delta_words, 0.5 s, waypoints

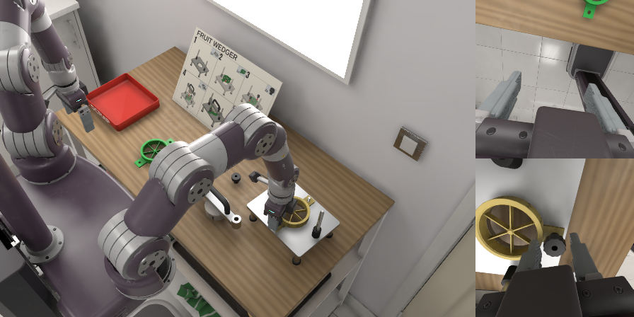R 119 1113 672, 1 100 0, -49 0 -87, 44. L -471 975 939, 0 100 1, 70 1 -71, 94. Base. Camera 2129, 0 78 63, 100 0 0

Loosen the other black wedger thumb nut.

R right 0 cw 62 L right 0 B500500500
